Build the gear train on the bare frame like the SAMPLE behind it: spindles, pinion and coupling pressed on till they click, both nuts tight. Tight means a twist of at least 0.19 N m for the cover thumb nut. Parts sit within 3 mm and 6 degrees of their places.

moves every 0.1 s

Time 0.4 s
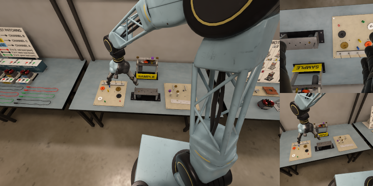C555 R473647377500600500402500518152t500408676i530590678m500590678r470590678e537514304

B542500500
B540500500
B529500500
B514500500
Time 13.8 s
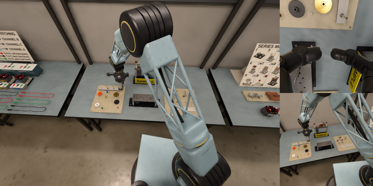C555 R462696406500600505506495600015t500479658i530624657m500518660r470623658e506544332

R453508518
R453510518
R453511518
R453512518
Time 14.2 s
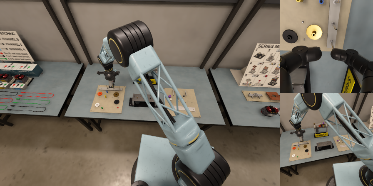C555 R441700414500600505506495600015t500479658i530624657m500518660r470623658e494557337

R455515518500500500500
R457518517
R465521514
R480522508
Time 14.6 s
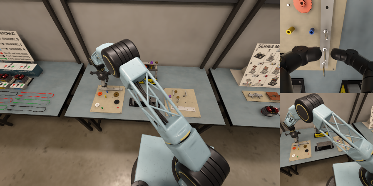C555 R425708421501600504506496600015t500479658i530624657m500518660r470623658e484574341

R492517503
hold
R500501500
hold
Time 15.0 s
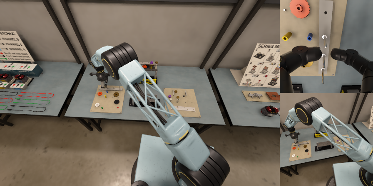C555 R423712422500600505506495600015t500479658i530624657m500518660r470623658e482579342

hold
R501509500
R501518499500500501500
R501520499
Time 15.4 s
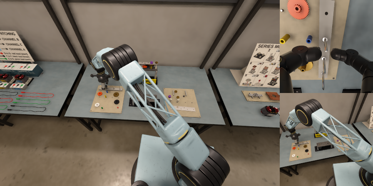C555 R424717421500600505506495600015t500479658i530624657m500518660r470623658e482581343

R500515500t500502500m500498500
R500510500t500505500m500495500
R500505500m500495500
Rt500504500m500495500
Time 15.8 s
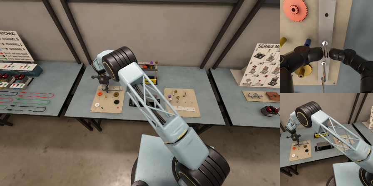C555 R424721422500600505506495600007t500483658i530624657m500514660r470623658e482584344

Rt500504500m500495500
Rm500495500
Rt500504500m500495500
R501498500t500505497i500498501m500490494r500499500
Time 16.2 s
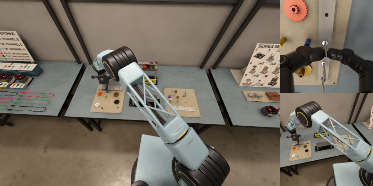C555 R423720422500600505506495600002t500486658i530624657m500511661r470623658e482584344

R501489499t500511492i500495504m500480486r500496503
R504478499t500517487i500492507m500472477r500493506
R514467495i500492506m500474480r500493505
R526464490t500517489i500494504m500472480r500494504
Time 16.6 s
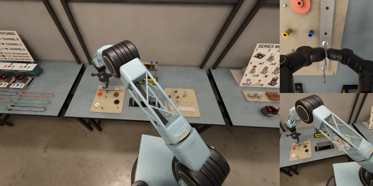C555 R428710420499600505506495600000t500487657i530614666m500509659r470613666e484576342

R536467486i500494504r500495504
R543473484i500493505r500492505
R547479483i500492505r500492505
R548483482i500494504r500495503
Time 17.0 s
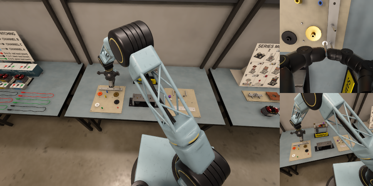C555 R446699413499600506506494600000t500487657i530605672m500509660r470605672e495557337

R548486481i500499500r500496502
R548488481i500499500r500496502
R549490482
R550491481i500496502r500496502
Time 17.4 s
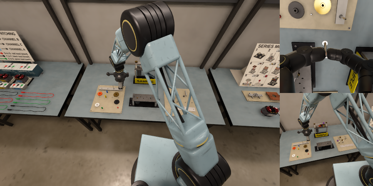C555 R467694405499600506506494600000t500487657i530603672m500509660r470601674e507543332

R550492481i500495503r500496502
R549494481499500500500
R549495481
R550496481
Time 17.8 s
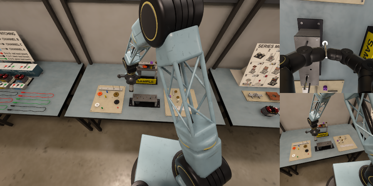C555 R489692396498600505506495600000t500487657i530599675m500509660r470598675e519533328

R550498481r500498500
R550500481
R549502481
R546505482r500499501
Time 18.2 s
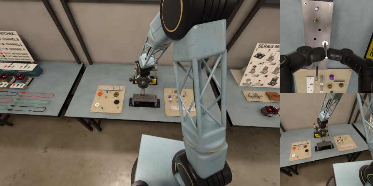C555 R510692388498600505506495600000t500487657i530599675m500509660r470596675e531527325

R533511488
R518516494
R506512498
R501504499
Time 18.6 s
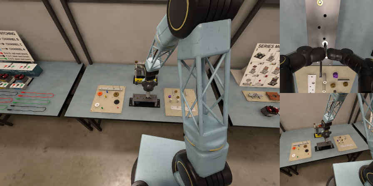C555 R517697385499600505506495600000t500487657i530599675m500509660r470595677e535528327

hold
hold
R500506500
R500511499
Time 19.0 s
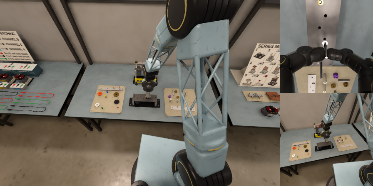C555 R517699385499600505506495600000t500487657i530599675m500509660r470595677e535528328

R500511500500500501500
R500509500
R500508500
R500508499
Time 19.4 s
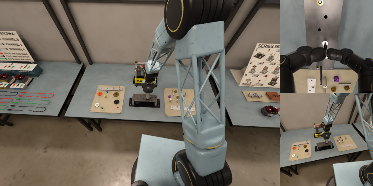C555 R517702386498600505506495600000t500487657i530599675m500509659r470595677e534531331

R500509500
R500510500
hold
hold
R500503499
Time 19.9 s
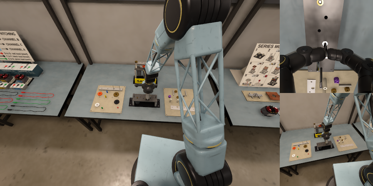C555 R517704386498600505506495600000t500487657i530599675m500509659r470595677e534532332

R500501499t500513492m500478486
R500499499t500504498m500492496
Rt500499500m500499500
R500499499m500501500
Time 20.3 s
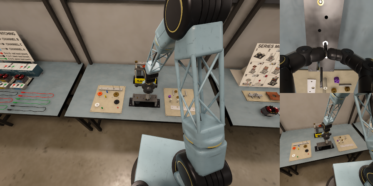C555 R517703385498600505506495600001t500486657i530599675m500510660r470595677e534531332

Rt500499499
R500499500t500499499m500500499
Rt500497499m500502499
Rt500493500i500509495m500507499r500510495
Ri500514491m500508500r500517491
R500498500t500496501i500519488m500506500r500517490
